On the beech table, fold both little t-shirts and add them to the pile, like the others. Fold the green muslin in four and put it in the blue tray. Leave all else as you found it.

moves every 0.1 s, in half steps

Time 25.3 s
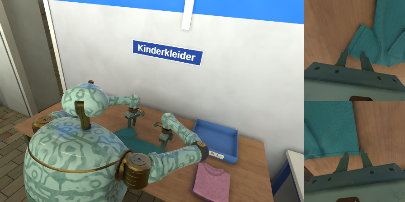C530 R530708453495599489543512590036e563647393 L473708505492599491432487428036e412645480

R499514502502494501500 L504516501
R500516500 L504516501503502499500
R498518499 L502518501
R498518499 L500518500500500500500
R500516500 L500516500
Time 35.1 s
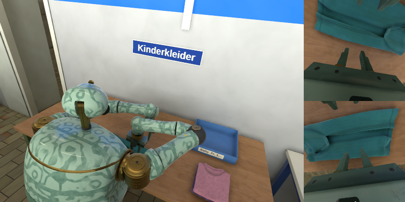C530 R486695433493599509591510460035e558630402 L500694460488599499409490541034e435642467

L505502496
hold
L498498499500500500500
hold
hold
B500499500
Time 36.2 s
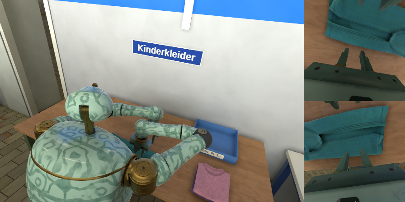C530 R493695426492599509591511461035e565631395 L508695453488599499409490541034e442642459

B485460504
B485462503
B487466503
B490474502
B494484501
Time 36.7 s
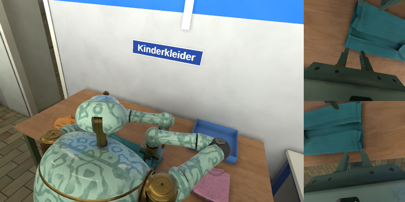C530 R507695412492599509592511462035e579631382 L521695439488599499409489540034e455642444

hold
R496498502
hold
hold
R501520498501504503506 L502520497502504501506
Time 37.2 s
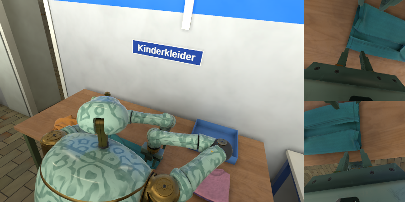C530 R508695411492599509592511462035e580631381 L522695438488599499409489540034e456642443

R501542498501508506500 L505542496504508505500
R503548499500508507500 L505548496504508505500
R504542498501506506500 L505542496504506505500
R501536498501506503500 L502538497503504502500
R498532499501504503500 L502534497502504501500
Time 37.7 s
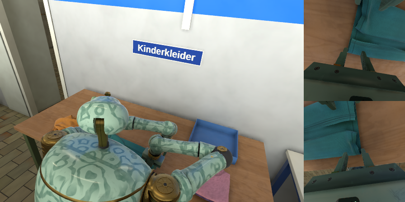C530 R508706411488599509588515456041e582640379 L523706437484599503412485545040e460649440

R500528500 L501528498
R501524498 L501524498
R501520498 L499520497
R499518497 L498518499
R500516500 L500516500
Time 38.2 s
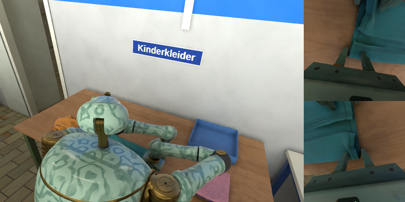C530 R508713411487599510588516455041e582645378 L523713437484599503413484546040e460654438

R500516500 L500516500
R500510500
hold
hold
hold
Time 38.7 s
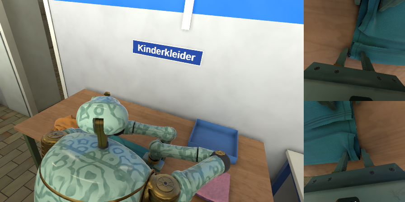C530 R508714411488599510588515455040e582646378 L523714437485599503412485546040e460655438

hold
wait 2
R493506503500500500492 L493506503500500500492
R487506505 L487506505
R482504509501500503492 L483504507501500503492
R482504509 L482504509501500503500
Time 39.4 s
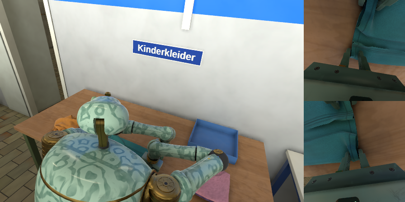C530 R507715412488599509588515455024e580646380 L522714438485599504413485546024e458655439

R488502506503500502492 L485504507501500503492
R493502503502502501500
R497502501502502501492 L497502501500498500493
hold
R499502502500500500496 L499502502499500502496
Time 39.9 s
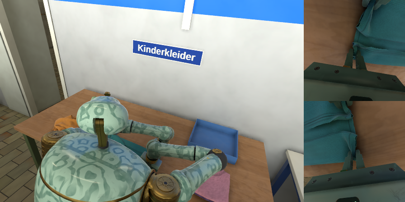C530 R505715412488599510588516455011e579647381 L520714439485599504412485545010e457655441

hold
R500502500500498500497 L500504500500500500497
hold
R500502500500500500500
R500500500 L499500502
R498486499498500499500 L497488501498500499500
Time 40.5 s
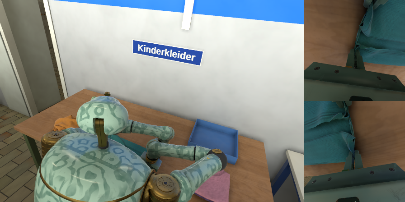C530 R505715412487599510588516455005e579647381 L520714439484599504412484545004e457655441

R496470502499500497500 L496472502498500496500
R492458504498500496500 L492460504
R488454504496500495500 L488454504498500496500
R484452506497500493500 L483450507497500493500
R482448509496500492500 L479448510496498492500
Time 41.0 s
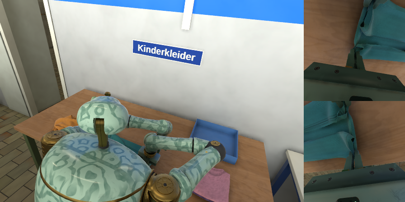C530 R503704414491599508588512455005e576637386 L518704440489599502412489546004e452649446

R475444512495498489500 L474444513496498492500
R471444514495498489500 L470442516494498491500
R468446514495498489500e456450533 L467446516495498489500
R468450514495498489500 L467450516495498489500
R468456514495498489500 L468456514494498491500
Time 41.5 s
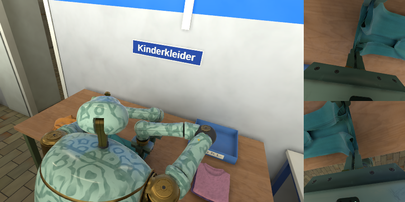C530 R495690417501600504590501456005e564622395 L510690444498600498410499544004e440642454

R470460516495500489500 L468460514494498491500
R471464514495500489500 L468464514495498489500
R471468514495498489500 L470468516494498488500
R471472514494498488500 L470472516494498488500
R471476514494498488500 L471476514495498489500
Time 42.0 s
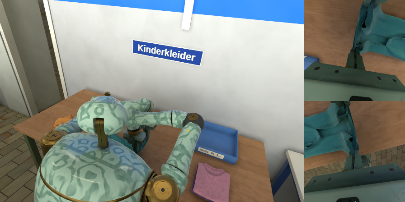C530 R487680422511599499590490457005e550611401 L501680448509599493410511542004e426640459

R483486507 L482486509
R494494501 L493494503498500499500
hold
L501500498
hold
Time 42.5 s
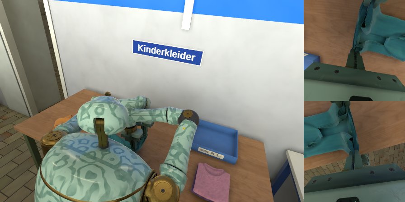C530 R485678423514599498590487458005e546609402 L499678450511599491410514542004e423640460

hold
hold
L499502497
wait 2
L500498500
hold
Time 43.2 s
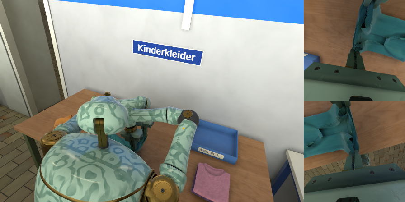C530 R485678423514599498590487458005e546609402 L499679449511599491410514542004e423640460

hold
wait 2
B500505500
B501516500
B502529500
R493500503499500497500 B502541500
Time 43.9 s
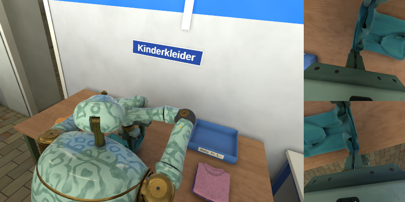C530 R481678424513599498590487458005e540609405 L495679451511599492410513542004e417640463

B503549500
B503554499
B503555499
B503553500
B503547500
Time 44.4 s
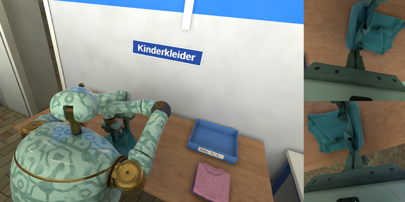C530 R454679439514599498589486458005e514609417 L468679465511599491410514542004e392640475

B502538500
B501526500
B501513500
hold
hold
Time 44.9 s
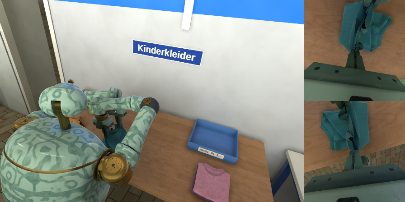C530 R443679444514599498589486458005e504609423 L458679471511599491410514542004e381640481

hold
hold
hold
hold
hold
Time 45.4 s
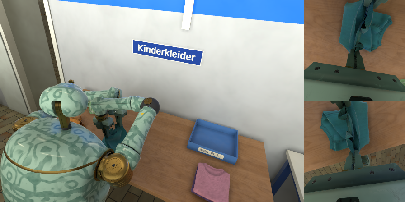C530 R444679444514599498589486458005e504609423 L458679471511599491410514542004e382640481

hold
R497500501 L497500501
R483510507498500496500 L480510508498498496500
R465522515496498492500 L461520517496498492500
R457528519495498489500 L455526523495498489500
R460530519495500489500 L459528520495498489500
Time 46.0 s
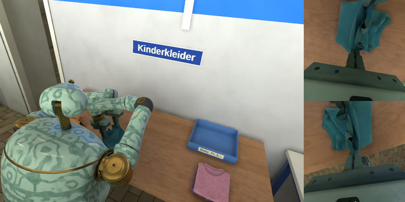C530 R438683447519598495589480459005e494611427 L451683474516598489411519540004e373646482

R468530514497500491500 L467532516495498489500
R472532512497498491500 L471534514495498489500
R475536512495498489500 L474534513495498489500
R479540510495500489500 L475538512495500489500
R483542510496500488500 L479542510494500488500
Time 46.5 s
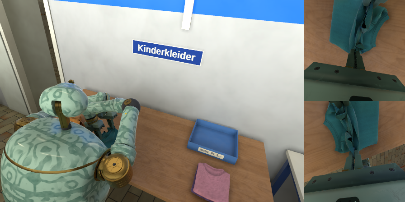C530 R430692450529595490587470460005e479617431 L443692478525596485412529538004e360657480

R484544509496500488500e454538510 L483544510495498487500
R488540506495500489500e467546509 L487542508496498488500
R491538506497500491500e475552507 L489538505495500489500
R492534504497500491500e482556505 L491532503497500491500
R492530502497500493500e488574506 L493530503498500492500
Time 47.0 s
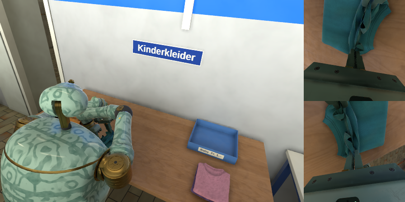C530 R427703452538591486583460462005e470630433 L440703480535592481416540536004e351667475

R494524501497500493500e498582503 L496526502497500493500
R499522502499502494500e498576499 L497520501496500495500
R500514500e497546498 L498510499
Re498516499
hold
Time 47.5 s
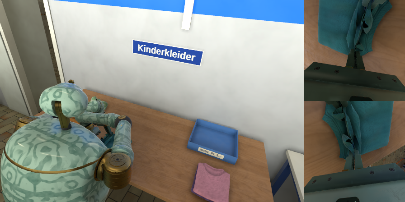C530 R426708453541590485581456462005e470645433 L439708480539590479417544536004e349671473

hold
R500498500505498511531 L500500500505500511532
R498498499510498521500 L498498499510500521500
R497498501512500525500 L497496501512500525500
R493496503512500525500 L493498503512502525500
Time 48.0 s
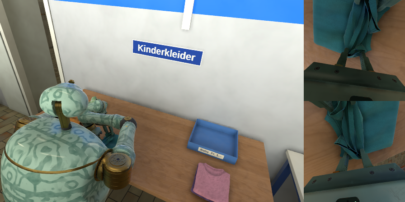C530 R426708453529595490586469460036e478647433 L439708480527595484413531538036e354667476

R487496505511498522500e536532493 L485498507512502525500
R480498508511498522500e526534491 L480496508510500524500
R477498508510500521500e517530493 L477496508510500521500
R480494508509500518500 L480494508509502518500
R488484504507500515500 L488484504507502515500
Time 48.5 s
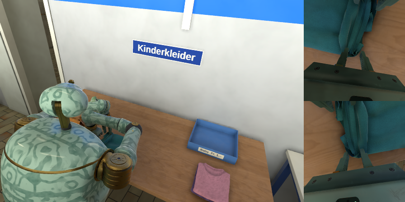C530 R421707455510600500591491459036e485655431 L433707483507600493409509541036e359660479

R497470501506500512500 L498468499506500512500
R502454497505498511500 L503454495505500511500
R506448495503498507500 L506448495503500509500
R506452495503500507500 L509452494502500508500
R507466493503500507500e522490496 L510464492503500507500
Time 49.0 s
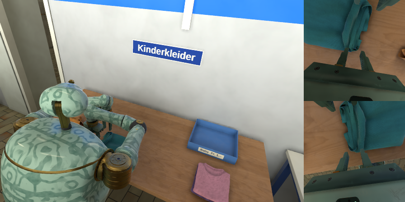C530 R421697455501600504591500459036e491649431 L434697482498600497409500541036e364649482

R513480492503500509500 L514480490504502508500
R518494488503500509500 L521494488505502511500
R529500483505502511500 L530500484505502511500
R538500480505502511500 L539500479505502511500
R549498475505502511500 L550498474505502511500
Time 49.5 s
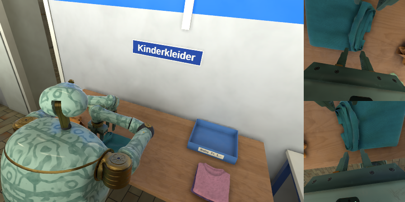C530 R428694451491599508590511459036e502653428 L441694479488599502410489542036e376643482

R555498470503502509500e568526465 L558498469505502511500
R563500466503502509500 L566498465505504511500
R569500463505502511500 L573500461505504511500
R576500460504504512500 L580498458505504511500
R584500456504504512500e585530416 L585498454505504511500
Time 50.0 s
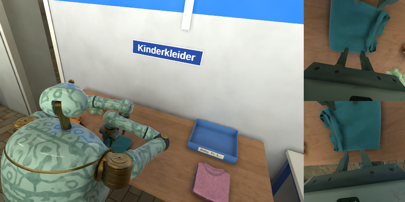C530 R446693443481597513587523457036e523659414 L460694469478597506413477544036e401639474

R591500453504504512500e585530398 L591498453505506511500
R587502455503504509500e576522394 L590500455505506511500
R555502470501502506500 L558500469503504507500
hold
L497500501501500498500
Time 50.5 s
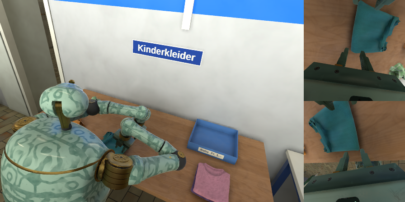C530 R463694434473595516584531456036e539664394 L477693461470595509417469547036e422638459

L496500502
hold
R501498498
hold
L499498502
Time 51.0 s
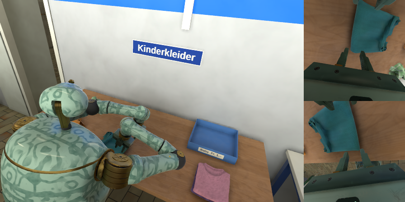C530 R462694434473595515584531456036e539664394 L477694461470595510417469546036e421638459

R500498500
hold
hold
R494508501499500497506 L480500501494498491492
R491516503499498494500 L460502502487498484500
